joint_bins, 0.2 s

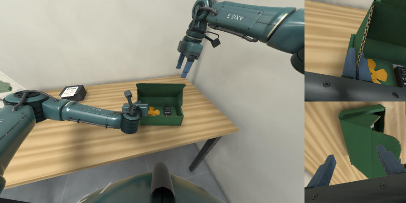R joints 114 18 -101 58 -62 91 -57, 572 -96 281, 3 18 -98, -99 -12 -5, 78. L joints 81 34 -105 122 5 -89 104, 521 108 114, 93 6 -37, 6 -100 1, 2. Torso joints 316. Base. Head 4 40. Camera 113 6 473, 76 5 -64, 7 -100 0

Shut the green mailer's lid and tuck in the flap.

124 111 132 105 136 134 136 180 128 128 128 128 128 128 128 0 128 128 128 128 128 128
